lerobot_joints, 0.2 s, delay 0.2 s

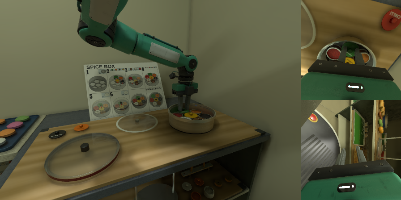R joints -4 6 -93 41 -139 -27 67, 51 96 519, 22 81 -55, 29 48 83, 34. L joints 61 49 -88 92 69 -72 87, 571 303 883, 0 0 -100, 66 -75 0, 26. Torso joints 785. Base. Camera -72 239 1127, 89 32 -31, 34 -94 -2
{"right_j1.pos": -4.1, "right_j2.pos": 5.5, "right_j3.pos": -92.9, "right_j4.pos": 40.7, "right_j5.pos": -139.2, "right_j6.pos": -27.2, "right_j7.pos": 67.4, "right_grip.pos": 31, "left_j1.pos": 61.4, "left_j2.pos": 49.1, "left_j3.pos": -87.5, "left_j4.pos": 92.3, "left_j5.pos": 69.5, "left_j6.pos": -71.9, "left_j7.pos": 87.2, "left_grip.pos": 24, "t1.pos": 784.7, "forward.pos": 0.0, "left.pos": 0.0, "turn_left.pos": 0.0}

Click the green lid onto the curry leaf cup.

{"right_j1.pos": -4.2, "right_j2.pos": 5.6, "right_j3.pos": -92.9, "right_j4.pos": 40.6, "right_j5.pos": -139.3, "right_j6.pos": -27.3, "right_j7.pos": 67.4, "right_grip.pos": 31, "left_j1.pos": 66.0, "left_j2.pos": 48.8, "left_j3.pos": -86.8, "left_j4.pos": 92.2, "left_j5.pos": 72.9, "left_j6.pos": -76.0, "left_j7.pos": 86.2, "left_grip.pos": 25, "t1.pos": 785.1, "forward.pos": 0.0, "left.pos": 0.1, "turn_left.pos": 0.0}
